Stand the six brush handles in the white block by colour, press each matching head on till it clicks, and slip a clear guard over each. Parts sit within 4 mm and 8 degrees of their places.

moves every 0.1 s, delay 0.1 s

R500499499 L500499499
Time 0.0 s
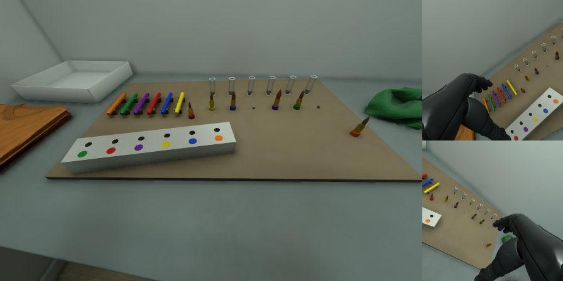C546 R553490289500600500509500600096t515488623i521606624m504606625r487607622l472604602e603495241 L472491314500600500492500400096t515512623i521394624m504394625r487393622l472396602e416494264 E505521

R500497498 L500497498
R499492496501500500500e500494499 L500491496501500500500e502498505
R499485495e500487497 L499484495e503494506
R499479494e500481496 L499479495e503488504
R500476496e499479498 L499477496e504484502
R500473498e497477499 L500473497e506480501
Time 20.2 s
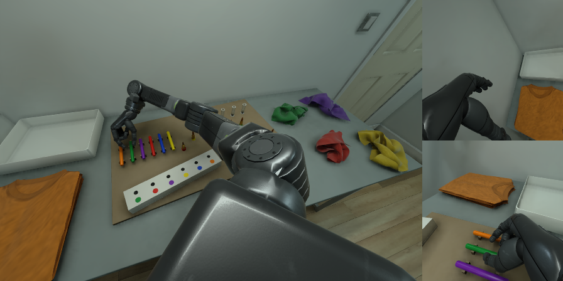C550 R423629354523582447408500460012t515527624i515566626m506544574r490540566l479539560e499589352 L374503263500600500587500451096t515512623i521394624m504394625r487393622l472396602e405514202 E439548

R500507501
R500512501
R500516501
R500515500
R500510499
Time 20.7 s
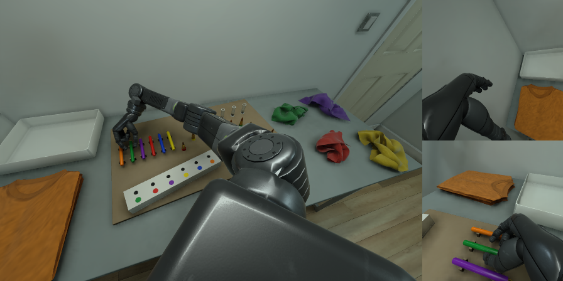C550 R423634354523582447408500461012t515527624i515566626m506544574r490540566l479539560e497590350 L374503263500600500587500451096t515512623i521394624m504394625r487393622l472396602e405514202 E439548

R501504499
R501501499
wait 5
R500498498
hold
R500498499
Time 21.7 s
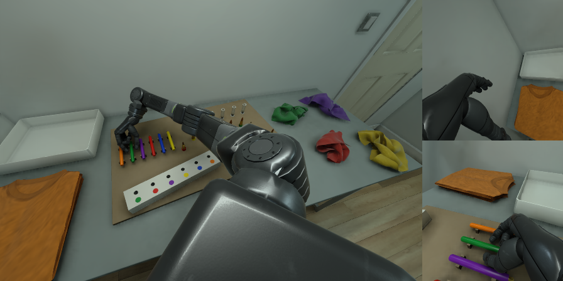C550 R423637354523582447408500461012t515527624i515566626m506544574r490540566l479539560e496591349 L374503263500600500587500451096t515512623i521394624m504394625r487393622l472396602e405514202 E439548

hold
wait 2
R501499498t500506500i500494500
R501500498
Ri500494500
Rt500505500i500494500
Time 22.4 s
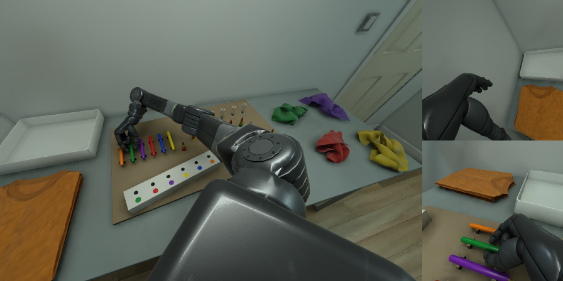C550 R423637354523582447408500461006t515531624i515562626m506544574r490540566l479539560e496591349 L374503263500600500587500451096t515512623i521394624m504394625r487393622l472396602e405514202 E439548

Rt500504500i501494500
Rt500501500i500497500
Rt501507498i502491497m500500499r500500499l500500499
Rt502514495i503485494m500500497r500500497l500500497
Rt502519493i504480492l501500497
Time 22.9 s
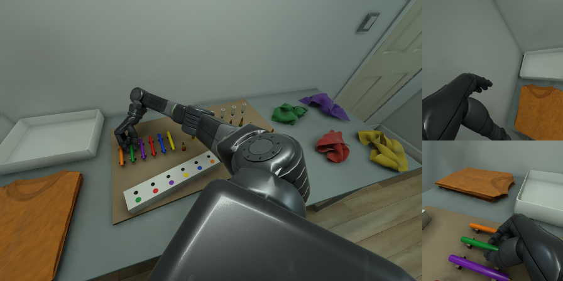C550 R423637354523582447408500461002t515534625i516558626m506544574r490540566l479539560e496591349 L374503263500600500587500451096t515512623i521394624m504394625r487393622l472396602e405514202 E439548

R501497499i503481492m500500497r500500497
R501491499t501519493i502480492m500500497r500500497l501501498
R501484498501500501500m500500497r500500497l501500498
R503479495502498504500m500500497r500500497l500500498
R505479490503495507500t504518493m500500497r500500497l500500498
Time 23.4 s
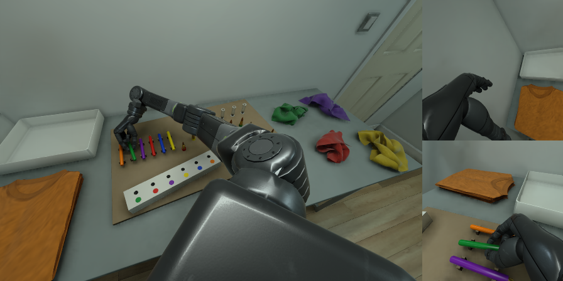C550 R423635354522582448408500461000t514536624i519557626m506544569r490540561l479540555e498590350 L374503263500600500587500451096t515512623i521394624m504394625r487393622l472396602e405514202 E439548

R507480485506493510500
R508481483508491513500t507518494m500500497r500501498l500501498e525503507
R509483482508490515500e526502507
R509485481508489515500
R510487480508489515500m500501498r499501498l500501498
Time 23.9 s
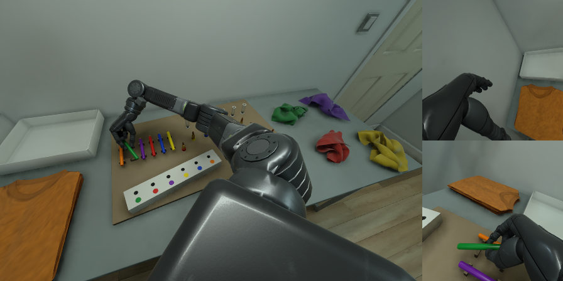C549 R425626349512590459415488449000t514536624i519557626m506544565r491541558l479541553e509592354 L374503263500600500587500451096t515512623i521394624m504394625r487393622l472396602e405515202 E439548

R510487480508489515500
R510487481508489516500
R510488481508489516500t506519493r500502499
R510488481508489515500
R510489480509489515500
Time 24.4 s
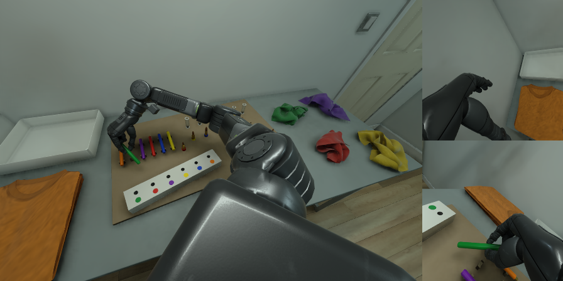C549 R429620340493596474431476431000t515535624i519557626m506545563r490542556l478542551e520594355 L374503263500600500587500451096t515512623i521394624m504394625r487393622l472396602e405515202 E439548

R510489479509489515500
R511490479508489515500
R511490480508489515500
R511490481508490515500t506519493
R511491480508490515500
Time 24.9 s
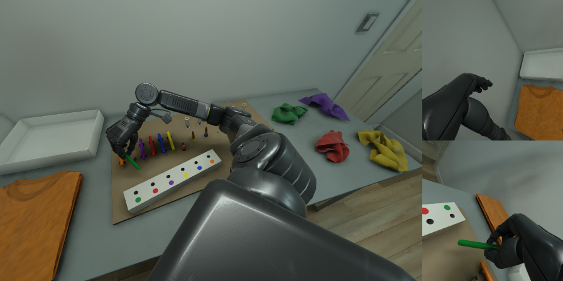C549 R434615331472595485453473416001t516535624i519557626m506545563r490543556l478542551e530595355 L374503263500600500587500451096t515512623i521394624m504394625r487393622l472396602e405515202 E439548

R511491480508489515500
R510492480509489515500
R510492480509489515500
R511493480508489515500
R511493479508489515500
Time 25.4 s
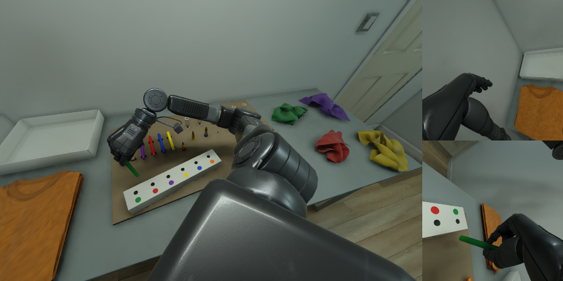C549 R438611322450586492476477406001t518535624i519557626m506545563r490543556l478542551e538595354 L374503263500600500587499451096t515512623i521394624m504394625r487393622l472396602e405515202 E439548

R511494480508489515500e516498498
R511495479509489515500
R511496480509489516500
R511498479508489515500
R511502480508490514500
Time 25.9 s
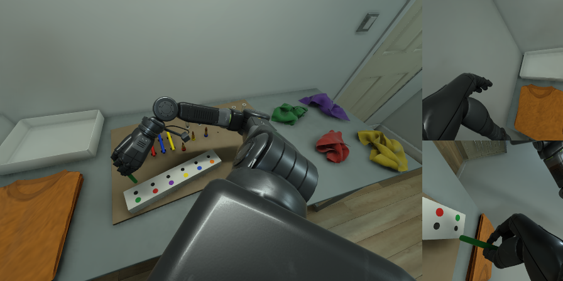C549 R442609312430571492499488401001t519535624i519557626m506545563r490543556l478542551e546595353 L374503263500600500587500451096t515512623i521394624m504394625r487393622l472396602e405515202 E439548

R510506481507491513500
R507510486505493509500
R504511491503496505500
R501508495
hold
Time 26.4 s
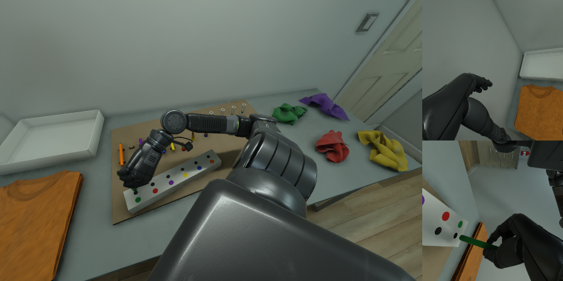C549 R446611305419558489514500401001t519535624i519557626m506545563r490543556l478542551e551597350 L374503263500600500587500451096t515512623i521394624m504394625r487393622l472396602e404515202 E439548

hold
hold
R500500499
R501502500500500503500
R501505500500500505500
R501506500
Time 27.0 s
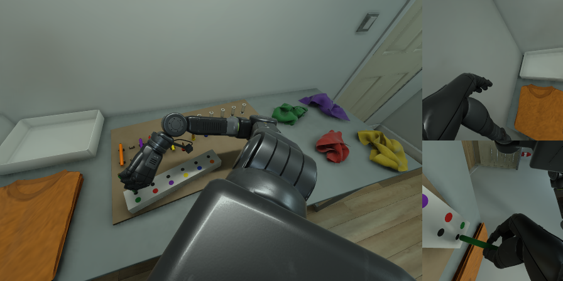C549 R446613304418557489514500401001t519535624i519557626m506545563r490543556l478542551e552598349 L374503263500600500587500451096t515512623i521394624m504394625r487393622l472396602e405515202 E439548

R500505499
R500505499
R500505498
R500505499
R500505499
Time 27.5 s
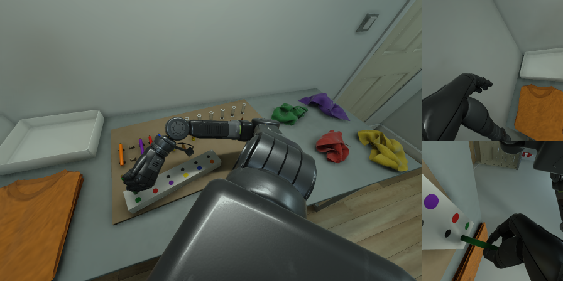C549 R446616304417554489514501401001t519535624i519557626m506545563r490543556l478542551e554600348 L374503263500600500587500451096t515512623i521394624m504394625r487393622l472396602e404515202 E439548

R500506499
R500506499
R500505499
R500505499t502519493i501480491
R500505499
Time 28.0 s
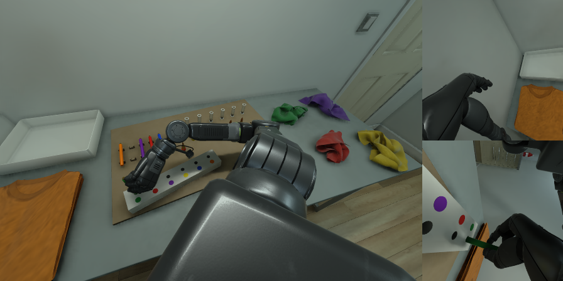C549 R446619304417554489514501401001t519535624i519557626m506545563r490543556l478542551e555601347 L374503263500600500587500451096t515512623i521394624m504394625r487393622l472396602e404515202 E439548

R500505499
R500506499i496478490
R500506500
R500506500
R501504499t504519493i503482493
